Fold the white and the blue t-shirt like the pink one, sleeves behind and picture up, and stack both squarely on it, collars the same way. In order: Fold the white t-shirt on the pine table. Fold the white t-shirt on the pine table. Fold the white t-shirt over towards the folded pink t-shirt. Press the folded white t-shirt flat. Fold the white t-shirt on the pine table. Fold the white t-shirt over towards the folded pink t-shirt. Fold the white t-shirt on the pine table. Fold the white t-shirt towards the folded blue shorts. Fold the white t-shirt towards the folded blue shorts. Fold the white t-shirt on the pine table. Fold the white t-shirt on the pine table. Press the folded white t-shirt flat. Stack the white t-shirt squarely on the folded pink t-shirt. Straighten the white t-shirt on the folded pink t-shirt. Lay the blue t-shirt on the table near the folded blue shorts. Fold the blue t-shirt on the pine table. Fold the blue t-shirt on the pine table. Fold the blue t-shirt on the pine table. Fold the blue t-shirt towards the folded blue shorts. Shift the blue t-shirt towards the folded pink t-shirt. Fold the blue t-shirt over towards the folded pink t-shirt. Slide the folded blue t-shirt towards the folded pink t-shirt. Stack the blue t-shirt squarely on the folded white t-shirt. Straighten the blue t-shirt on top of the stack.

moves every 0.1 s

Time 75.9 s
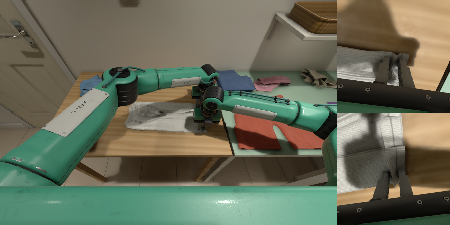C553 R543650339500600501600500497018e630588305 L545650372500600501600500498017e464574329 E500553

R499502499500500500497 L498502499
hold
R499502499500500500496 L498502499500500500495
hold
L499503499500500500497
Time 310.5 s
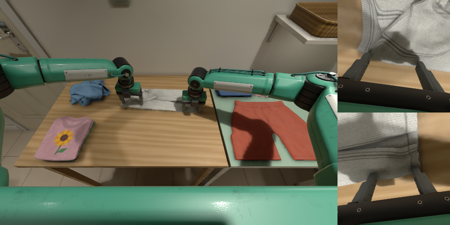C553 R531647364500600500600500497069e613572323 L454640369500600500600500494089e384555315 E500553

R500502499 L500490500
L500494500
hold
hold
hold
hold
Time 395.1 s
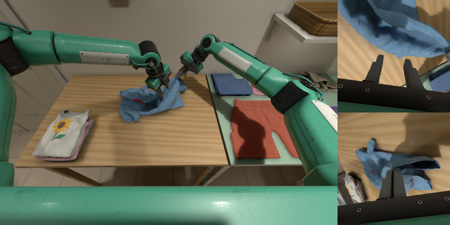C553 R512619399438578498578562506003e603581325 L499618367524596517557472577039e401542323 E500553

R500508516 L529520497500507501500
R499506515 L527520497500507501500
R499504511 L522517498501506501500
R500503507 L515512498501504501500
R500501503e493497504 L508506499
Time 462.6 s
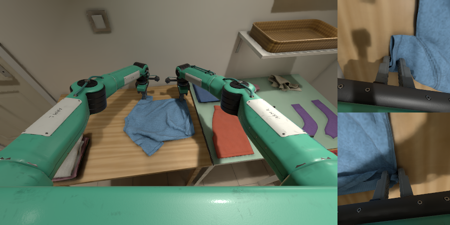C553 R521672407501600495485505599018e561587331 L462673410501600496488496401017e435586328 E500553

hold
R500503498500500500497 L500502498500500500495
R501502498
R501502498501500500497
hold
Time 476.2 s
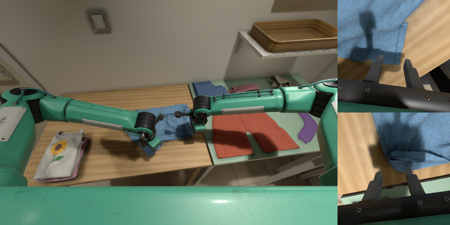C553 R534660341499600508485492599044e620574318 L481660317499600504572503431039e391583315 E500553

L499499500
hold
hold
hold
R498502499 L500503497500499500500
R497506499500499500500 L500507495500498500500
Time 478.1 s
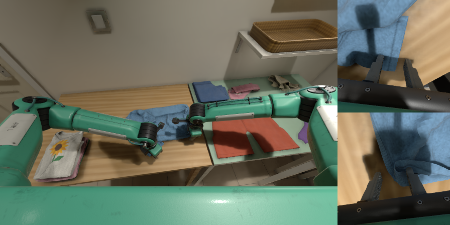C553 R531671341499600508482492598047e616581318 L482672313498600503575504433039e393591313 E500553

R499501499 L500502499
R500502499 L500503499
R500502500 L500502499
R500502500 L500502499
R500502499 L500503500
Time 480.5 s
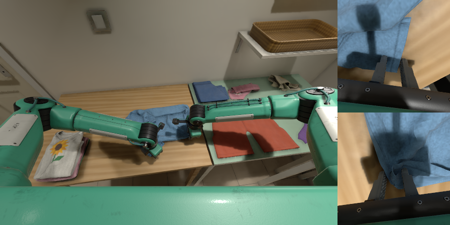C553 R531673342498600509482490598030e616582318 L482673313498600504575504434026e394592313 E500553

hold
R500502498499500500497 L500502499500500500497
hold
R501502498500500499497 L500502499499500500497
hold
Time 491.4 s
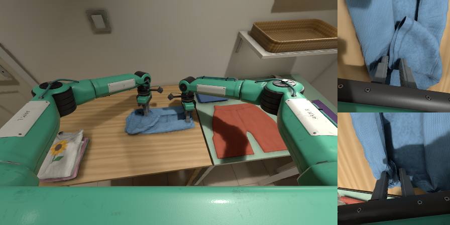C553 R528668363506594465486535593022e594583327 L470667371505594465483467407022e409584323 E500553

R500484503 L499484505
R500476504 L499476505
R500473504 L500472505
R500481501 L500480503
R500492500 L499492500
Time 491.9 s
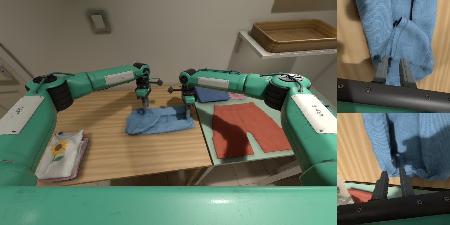C553 R528658365506594466486535593022e595578328 L469656374505594466483467407022e408579324 E500553

Re496498502
hold
hold
hold
hold
L501499499
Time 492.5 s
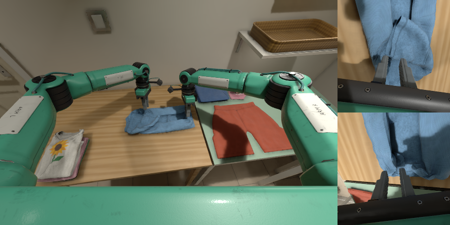C553 R527658365506594465486535593022e595577329 L469656374505594465483467407022e408579324 E500553

hold
hold
hold
R500498497501502500500 L500497500501496501500
R500496495503505499500 L501495501502492503500
R500494492504509497500 L501494503503487505500
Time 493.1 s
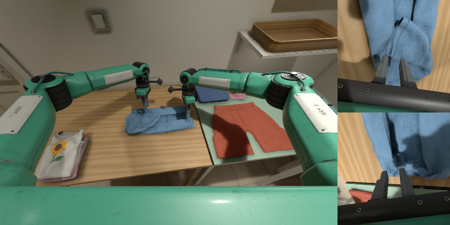C553 R528657364505594467490533594022e597576328 L470656374505594467489468406022e408578324 E500553

R500493491505512497496 L503493504503484506496
R500494491505513497500 L503493504503482506500
R500494491505513497500 L505495504503482506500
R498495491505514497500 L505496505503482506500
R498496491505514497500 L506496505504482505500
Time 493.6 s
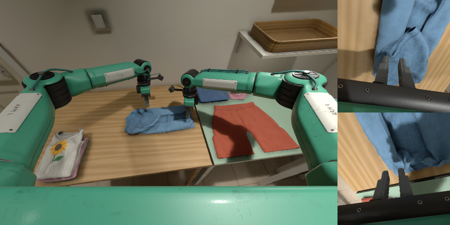C553 R527654360503597475514524596018e602574327 L472653377504596473522473406018e408576325 E500553

R498497491504514497500e504495499 L507496504504482505500
R497497492504514497496 L507497503503481505496
R497497493505515498500 L509498504503481505500
R496498493505515498500 L509499504504482505500
R497498494504515498500 L510498503504482504500
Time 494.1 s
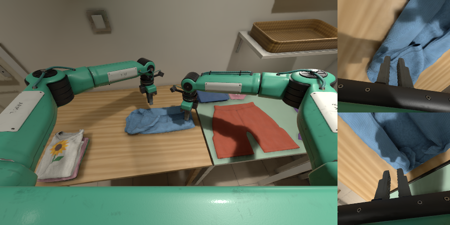C553 R526654356502599483540514590014e605572326 L476652380503598480555482419014e411575326 E500553

R496499494503515498500 L509498502503481504500
R495499494504516498500 L510499502503481503500
R493500494504516498500 L512500502503481503500
R492500494504516498500e496499502 L514501502503481503500
R491501494503516499500e496500502 L516501503503481503500
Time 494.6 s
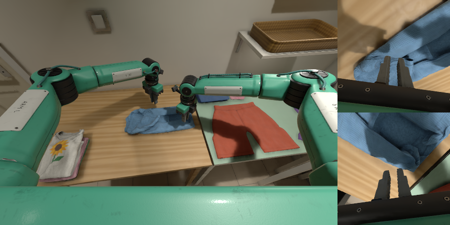C553 R523654353502599490565507576014e605572326 L482653382502599486581490442014e415574327 E500553

R490501495504517499500e495502502 L518502503503481503500e519499505
R489503495504517499500e494504502 L519503502503482503500
R488503495503517499500 L519503502503481502500
R488504494503517500500 L520504503503481502500
R487504495503518500500 L520506503503481502500
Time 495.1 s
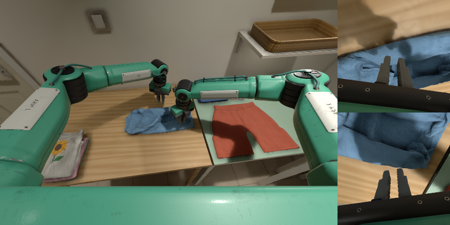C553 R517656351500600496585502552014e603573327 L492655384501600491596496473014e423574329 E500553

R487506495503518500500 L521507503503481502500
R487508495503518500500 L521509502504481501500
R488511495503517500500 L519512502504482501500
R489518496502516500500 L515520501504484501500
R491526497500513500500e488516500 L511526501504487501500
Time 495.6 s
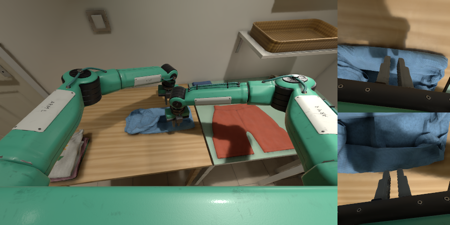C553 R510662349500600501598500522014e598579327 L502661386501600497600500507014e433578330 E500553

R495526498499508500500e490513500 L506526500503492501500
R497520499e493512499 L502520499502496500500
R500511499500501500500 L499511499
R500503499
L500499499
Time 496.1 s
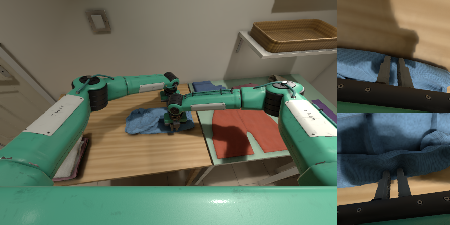C553 R509671349500600500599500515014e595584327 L504671386500600500599500515014e437583329 E500553

hold
hold
R500501499 L500501499
R500503498500500500516 L500503499500500500516
hold
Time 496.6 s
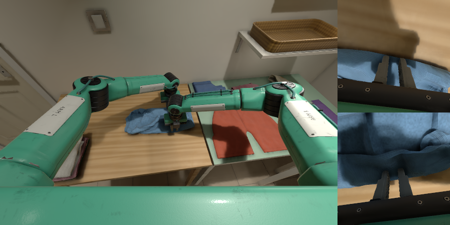C553 R509672349500600500599500515028e595585327 L504672386500600500599500515029e437583329 E500553

L499500499
hold
R499499499500500500516 L500499499500500500516
L500499499
hold
hold
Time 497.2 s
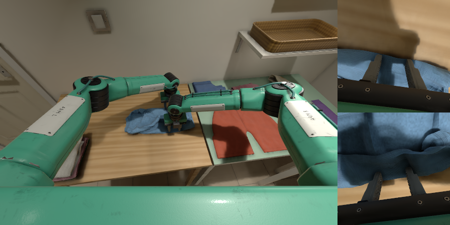C553 R509672348500600500599500515046e595585327 L504672386500600500599500515046e437584329 E500553

R500500499500500500516 L500499499501500500516
hold
L499499499500500500500
hold
R500499499500500500517 L500499499500500500516
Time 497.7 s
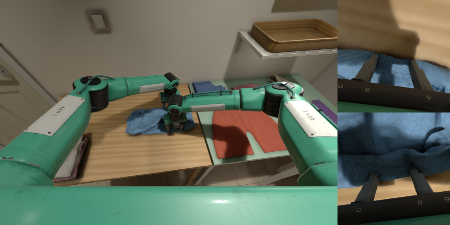C553 R509672348500600500599500515061e595585327 L504672386500600500599500515062e437584329 E500553

hold
hold
hold
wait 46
R500500499500500500516 L499500499500500500516
hold
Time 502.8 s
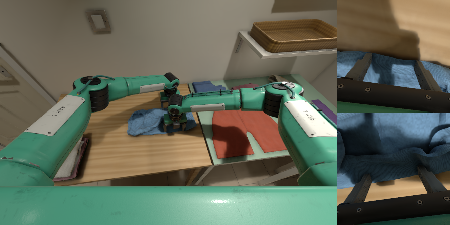C553 R509672348500600500599500515094e595585327 L504672386500600500599500515093e437584329 E500553

hold
L500499499
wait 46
R500499500500500500516 L500499499500500500516
hold
hold
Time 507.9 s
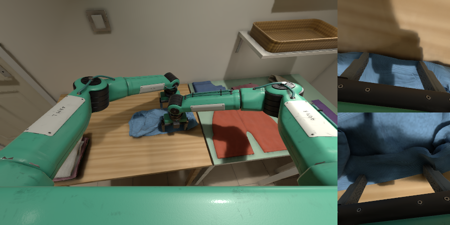C553 R509672349500600500599500515110e595585327 L504672386500600500599500515093e438584329 E500553

hold
hold
hold
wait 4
R500499499 L499498499
R500493499 L499492499
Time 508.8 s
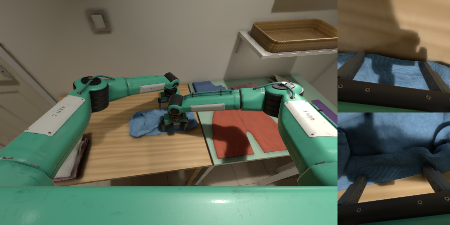C553 R509672349500600500599500515110e595585327 L504672386500600500599500515109e437584329 E500553

R500485500500500500490 L500484499500500500490
R500475500500500500490 L500475499500500500490
R500470499500500500486 L500470498500500500484
R499478499 L499478499
hold
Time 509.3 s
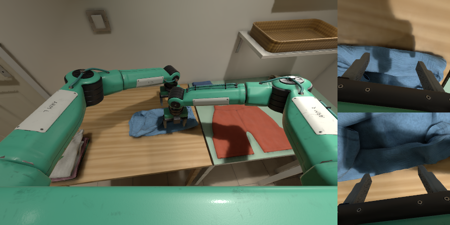C553 R509661349499600500599501515090e597580328 L504660386500600500599500515090e434577330 E500553

hold
hold
hold
hold
hold
B499504503
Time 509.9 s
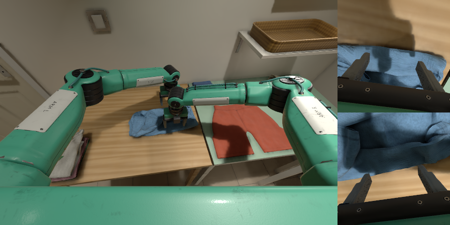C553 R509661349499600500599501515090e597580327 L504661386500600500599500515090e434577330 E500553

B498517512
B496533523
B494545531
B493549535
B494544532
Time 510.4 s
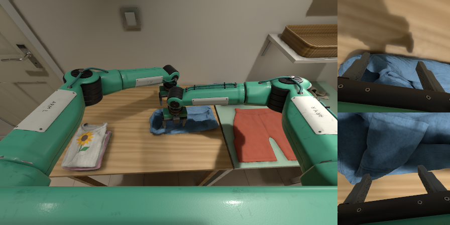C553 R509661348500600500599500515090e602580326 L504661386500600500599500515090e439577331 E500553

B496532523
B498515511
hold
hold
hold
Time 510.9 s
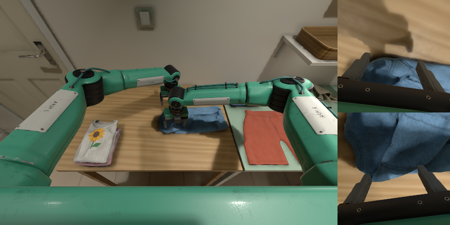C553 R509661349499600500599501515090e596580327 L504661386500600500599500514090e433577330 E500553

hold
hold
hold
hold
hold
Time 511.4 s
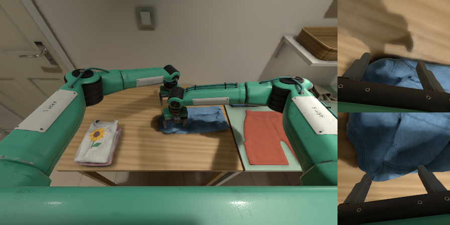C553 R509661349499600500599501515090e597580327 L504661386500600500599500515090e434577330 E500553

hold
hold
R501499498500500500490 L500499498500500500490
R502499498500500500469 L502499497500501500469
R504500497 L504500495
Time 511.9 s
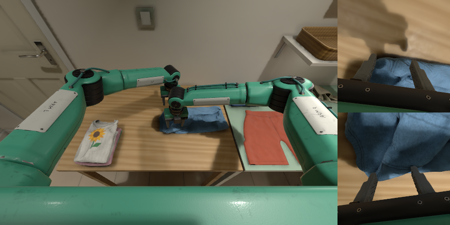C553 R510661348499600500599501515059e597580327 L504661386500600500599500514059e434577330 E500553

R506501496500501499474 L506500494500501500474
R508501495 L508501494
R509502495501502500481 L509502494500501500481
R510505494501502500500 L511505493
R510508494500503500494 L513508493500500500494
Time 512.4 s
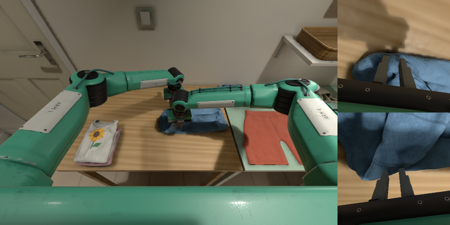C553 R514663346500600500599500512014e601580326 L509663383500600500599500512014e437578330 E500553

R509513495500504500500 L512514494
R507517497500504500500 L508517496
R503516498 L503516497
R501512499500501500500 L501512498
R499506499 L499506499
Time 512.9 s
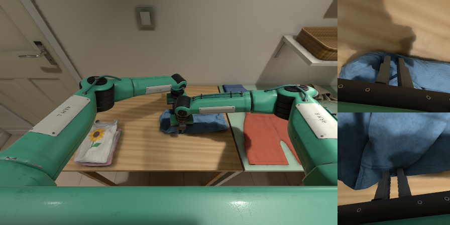C553 R517671345500600500600500507014e603585324 L513671382500600499599500513014e442583329 E500553

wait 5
R499500500 L498499500
hold
hold
R499499499
hold
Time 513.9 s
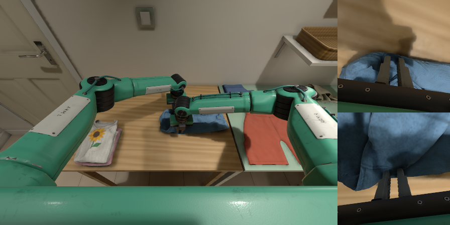C553 R517671346500600500600500507014e603585324 L512671382500600500599500513014e442584329 E500553

R499499499500500500514 L499499499501501500514
hold
L499499499500500500500
hold
R500499499500500500514 L500499498500500500514
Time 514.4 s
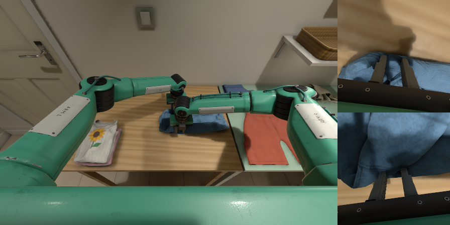C553 R517671346500600500600500507038e602585324 L512671382500600500599500512038e442584329 E500553

hold
R499499499500500500514 L499499499500500500514
hold
R499499499500500500514 L500499499500500499514
hold
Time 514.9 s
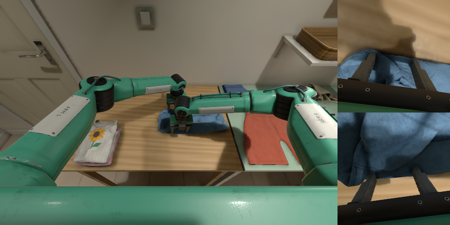C553 R517671346500600500600500507070e602585324 L512671382500600500599500512070e442584329 E500553

R500500499500500500514 L499499499500500500514
hold
R500499499500500499514 L499499499500500500514
hold
hold
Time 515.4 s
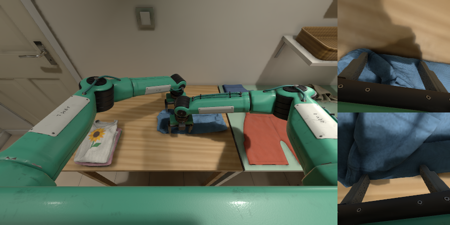C553 R517671346500600500600500507098e602585324 L512671382500600500599500512098e442584329 E500553

R499500500 L500500499
R499501500 L500501499
hold
R500499499 L499499499
R500493499 L499493498
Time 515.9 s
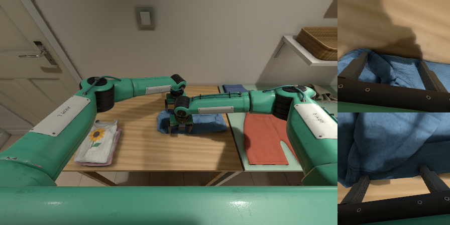C553 R517671346500600500600500507098e602585324 L512671382500600500599500512098e442584329 E500553

R499486499501500500492e502491502 L498486499501500500493
R495479499e499488504 L495478499
R492476499500500500500e497488505 L493476499
R494484499 L495484498
L497494499
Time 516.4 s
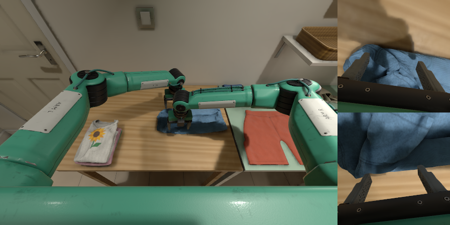C553 R515662346500600500600500507090e602580326 L510662382500600501599500512091e438578330 E500553

hold
hold
L500499498
hold
R496499499500500500495 L497499498500500500494
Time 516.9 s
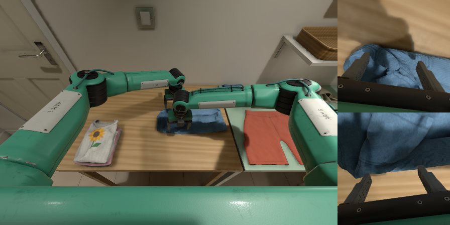C553 R515662346500600500600500507087e602580325 L510662382500600500599500512091e437578330 E500553

R491498499500499500500 L493498497499501500500
R485498500501497499488 L487498496499503499488
R478497500501495498500 L481497494499504498500
R474497500501495498489 L477497493499504498488
R473497500501495499500 L476497493499504498500
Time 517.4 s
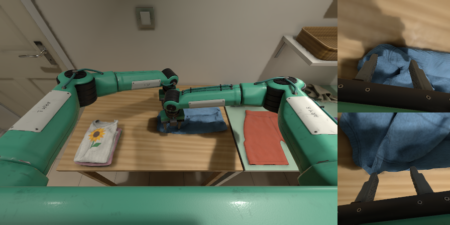C553 R505661346502600501599498514062e593581328 L502661379502600499600498506061e429578329 E500553

R477498501501495499494 L480498493499504499495
R482498500500496499500e479497506 L485498494500504499500
R489498500500498499500e486497504 L491498496
R495498499
hold
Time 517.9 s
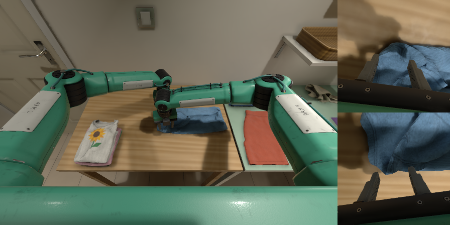C553 R498661346504600501598496518056e585580330 L496661378504600498600496502056e421577328 E500553

hold
hold
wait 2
R501499499
hold
hold
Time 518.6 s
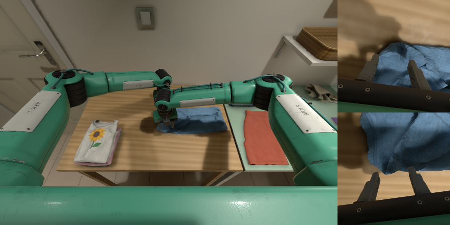C553 R498661346504600502598496519056e585580330 L496661378504600498600496502056e421577328 E500553

hold
R497501500501502500500 L499501500499501500500
R494502500501504499500 L498503501499502499495
R491505499501506498500 L498505502499504498500
R489507498502507498500 L498507502500505498500
R489510498502507499500 L498510502500504498500
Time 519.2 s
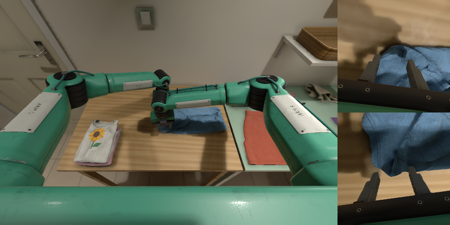C553 R495663346506600503599494510056e581582331 L496663379506600497600494497051e421579328 E500553

R490511499501505499500 L498511501
R492513499 L499512501500501499500
R494513499 L500512500
R497511499 L500510499
R499508500 L500506499
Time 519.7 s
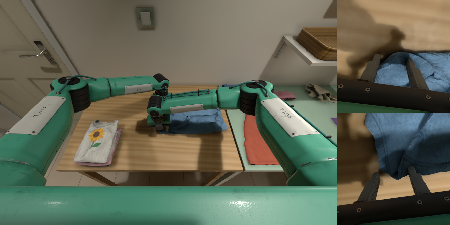C553 R491670346507600504600493506056e575587330 L495670379507600496600493495051e422583327 E500553

L500503499
hold
hold
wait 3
L501499499
hold
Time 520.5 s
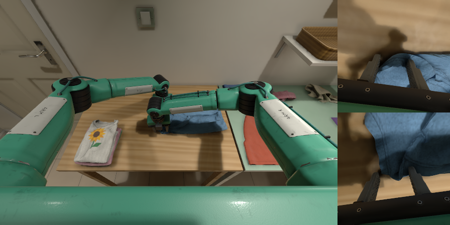C553 R491671346507600504600493506056e575587330 L495671380507600497600493495051e422583327 E500553

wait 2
R500500499
R500501499 L500501499
L500502499
R500501499 L501502499
R500501499 L501502499
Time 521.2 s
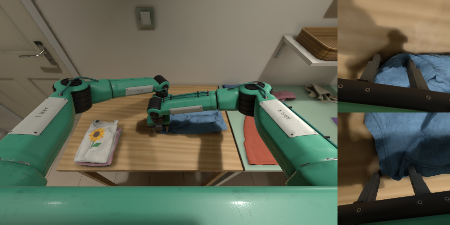C553 R491671346507600504600493506056e575588330 L495672380507600497600493495051e423584327 E500553

L500503499
R501501499 L500503499
hold
R500501499
R500501500
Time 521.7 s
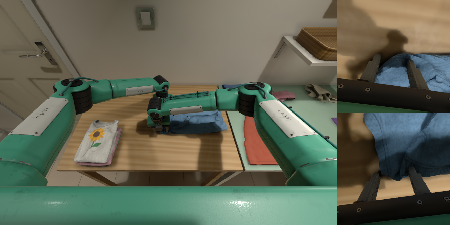C553 R491672346507600504600493506056e575588330 L495672380508600497600492495051e423584327 E500553

hold
hold
hold
R500501499500500500495 L500502499500500501494
hold
R501501499
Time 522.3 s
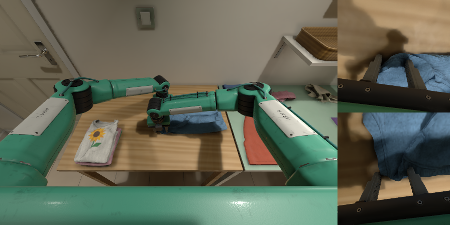C553 R491672346507600504600492506051e574588330 L496672380508600497600492495045e423584327 E500553

hold
R500502499500500501494 L499503499500500501495
hold
hold
L498502499
R500502499500500500495 L498502498500499501496
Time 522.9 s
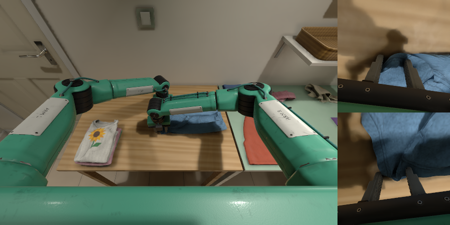C553 R491672346507600504600493506045e575588330 L496672380508600497600492494040e423584327 E500553

L499503499
R500501499500500501497 L499503499500500501497
hold
R500502499500500501497 L498502499500500501497
hold
